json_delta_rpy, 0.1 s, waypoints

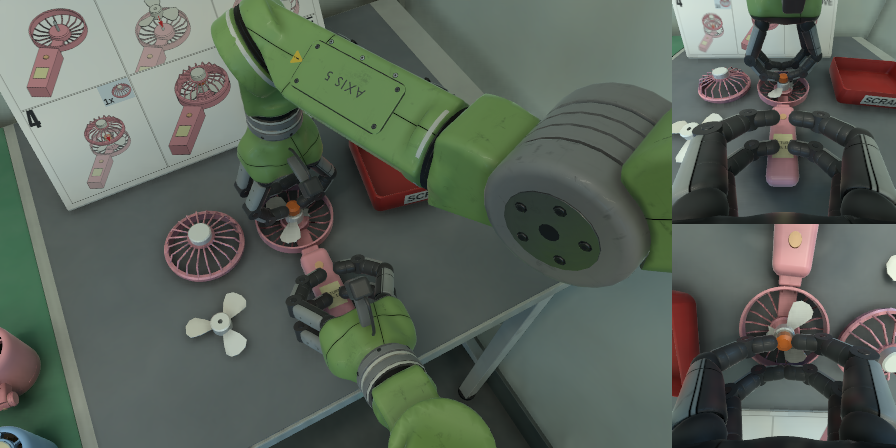R 537 -137 27, -1 0 -100, 16 99 0, 12, tips 18 -13 130, 18 15 130, -18 5 129, -18 -5 129. L 408 -102 44, 86 -26 -44, -29 -96 0, 8, tips 18 12 130, 18 -12 131, -18 -12 131, -18 12 131. Base. Camera 187 67 604, 41 -34 -85, -64 -77 -1

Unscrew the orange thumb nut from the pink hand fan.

{"right": {"position": {"x": 0.5, "y": 8.2, "z": -0.4}, "rotation": {"roll": 0.0, "pitch": 0.1, "yaw": 31.5}, "grip": 0.00, "thumb": {"thumb_x": 0.2, "thumb_y": 10.5, "thumb_z": -6.2}, "index": {"index_x": 0.0, "index_y": -17.3, "index_z": -10.2}, "middle": {"middle_x": 0.0, "middle_y": -13.9, "middle_z": -8.9}, "ring": {"ring_x": 0.0, "ring_y": 14.0, "ring_z": -9.0}}, "left": {"position": {"x": -0.5, "y": 1.8, "z": -10.5}, "rotation": {"roll": 0.1, "pitch": 0.6, "yaw": -0.4}, "thumb": {"thumb_x": 0.0, "thumb_y": -0.2, "thumb_z": 0.9}, "index": {"index_x": 0.0, "index_y": 0.5, "index_z": 0.1}, "middle": {"middle_x": 0.0, "middle_y": 0.8, "middle_z": 1.2}, "ring": {"ring_x": 0.0, "ring_y": 10.9, "ring_z": 6.0}}, "base": {"forward": -0.1, "left": 0.2, "turn_left": 0.0}}
